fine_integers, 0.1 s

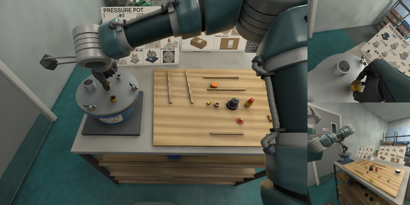R 497 172 180, -1 -1 -100, 95 30 -1, 9, tips 10 30 124, 15 65 125, 6 44 72, -10 40 63, -21 39 57. Base. Head 0 52. Camera 129 -1 540, 62 0 -79, 0 -100 0
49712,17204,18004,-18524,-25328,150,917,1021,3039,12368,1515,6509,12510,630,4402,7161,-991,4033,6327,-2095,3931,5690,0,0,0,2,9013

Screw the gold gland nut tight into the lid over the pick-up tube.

49833,17211,18091,-22867,-21570,61,0,1961,6181,11003,2103,3390,11126,630,4403,6858,-994,4040,6121,-2045,3931,5495,1,6,5,5,9013
